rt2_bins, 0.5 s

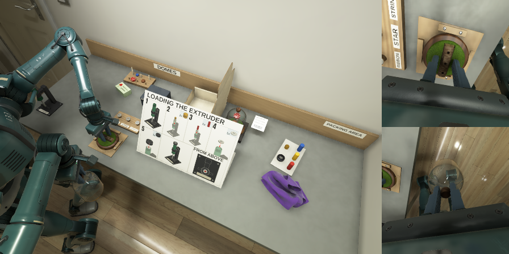R 335 -126 196, -1 0 -100, 0 -100 0, 20. L 357 146 46, 0 0 -100, -57 -82 0, 29. Base. Camera 658 -515 939, 9 59 -80, 99 -14 0

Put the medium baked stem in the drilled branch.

0 155 138 130 128 128 128 255 132 137 149 127 127 138 187 128 128 128
